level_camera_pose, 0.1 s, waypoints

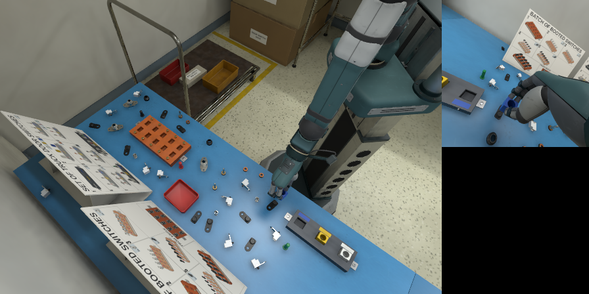R 211 767 316, 11 99 -13, -77 1 -63, 18, tips 15 30 124, 24 62 126, 6 63 125. Base. Camera 870, 2 85 53, 100 -2 0
R553692329511599487423501437018t500500500i500500500m500500500 B500500500

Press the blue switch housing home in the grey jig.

R567693313513598489434500425003t504531487i497483494m499484493
